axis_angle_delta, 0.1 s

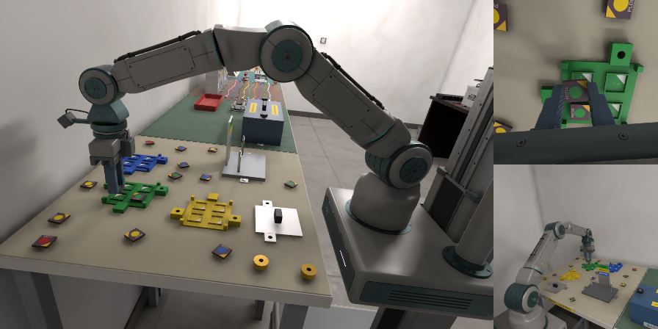R 707 95 44, 0 0 -100, 13 -99 0, 27. Camera 402 645 393, 2 -90 -43, -99 -7 10

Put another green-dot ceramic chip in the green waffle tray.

position: 0.1 -0.8 -0.6; rotation: 0.00 0.00 -1.00 7.5; gripper: 2.2
